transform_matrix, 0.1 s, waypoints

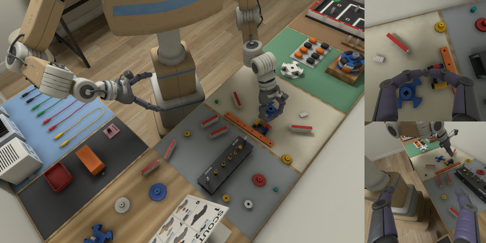R 303 -117 240, -15 82 -55, 98 8 -16, 126, tips 0 -74 146, 0 74 147. L 440 306 61, 48 17 -86, 31 -95 -1, 10, tips 0 14 129, 0 -13 130. Base. Camera 829 -109 865, -52 7 -85, 26 96 -8
right matrix: 0.083 0.984 -0.155 0.303 0.564 0.082 0.822 -0.117 0.822 -0.155 -0.548 0.240; gripper: 0.126; thumb: 0.000 -0.074 0.146; index: 0.000 0.074 0.147
left matrix: 0.822 0.312 0.477 0.440 0.264 -0.950 0.167 0.306 0.505 -0.011 -0.863 0.061; gripper: 0.010; thumb: 0.000 0.014 0.129; index: 0.000 -0.013 0.130
base: 0.000 0.000 0.000

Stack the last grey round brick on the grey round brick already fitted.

right matrix: 0.082 0.985 -0.154 0.303 0.564 0.081 0.821 -0.117 0.821 -0.154 -0.549 0.240
left matrix: 0.830 0.288 0.478 0.432 0.245 -0.958 0.151 0.273 0.501 -0.008 -0.865 0.052; gripper: 0.000; thumb: 0.000 0.011 0.128; index: 0.000 -0.007 0.128
